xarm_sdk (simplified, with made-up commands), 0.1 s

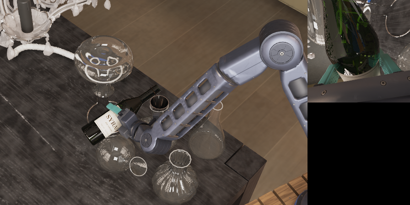R 752 413 241, 94 15 -32, -26 -33 -91, 74. Camera -244 977 1633, 53 -39 -75, -51 -86 8
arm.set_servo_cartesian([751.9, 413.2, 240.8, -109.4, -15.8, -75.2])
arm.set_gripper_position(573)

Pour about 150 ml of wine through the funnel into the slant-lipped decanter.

arm.set_servo_cartesian([751.4, 409.5, 242.0, -109.2, -14.3, -75.7])
arm.set_gripper_position(496)
